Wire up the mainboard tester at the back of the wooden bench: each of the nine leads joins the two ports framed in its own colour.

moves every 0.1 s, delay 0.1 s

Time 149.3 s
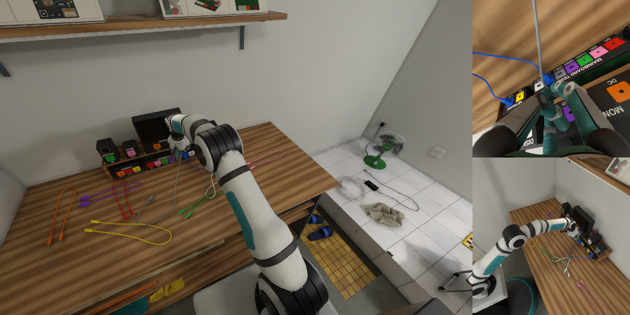C542 R425662442482593533454463581028t500528600i509500647m514513651r486512651l491499647e490571341

R493531499500507501500
R494529501
R495526503
R495523504
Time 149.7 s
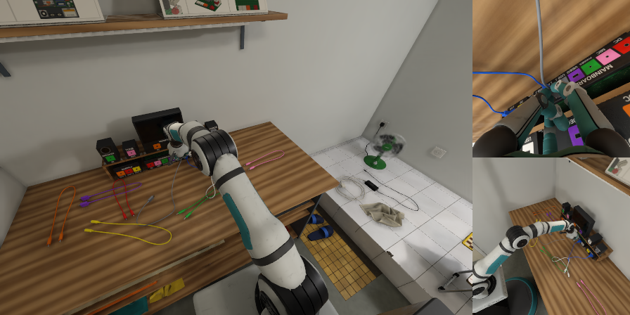C542 R422672442484593534462463585028t500528600i509500647m514513651r486512651l491499647e487578343

R495516505
R497510506
R498505506
R499502505
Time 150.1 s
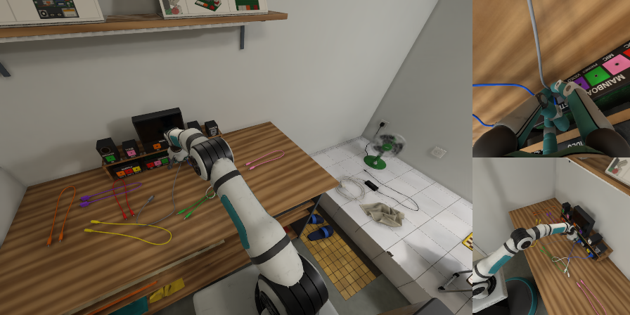C542 R419682444484593534462462584028t500528600i509500647m514513651r486512651l491499647e484585345

R499499504
R499499503
R500499503
R500498503i498498500l501499500
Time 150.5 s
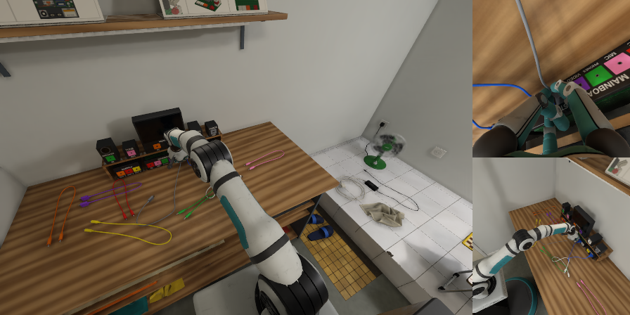C542 R419683446484593534462463585027t500528600i509499647m514513650r486512651l492499647e483588347

R500498504i497497499l502498499
R499499504i496497498
R499498504i494500497m487497495r514493495l504502497
R500498504i492504495m487499496l505506496
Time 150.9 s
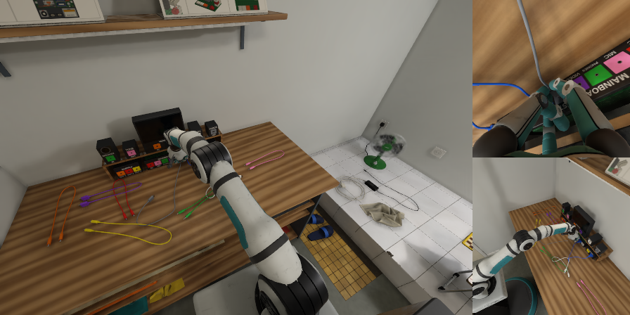C542 R418683447484593534462463585025t500528600i510495648m514510649r486508650l491494648e483590347

R500498503i490508494r513496496l506511495
hold
hold
hold
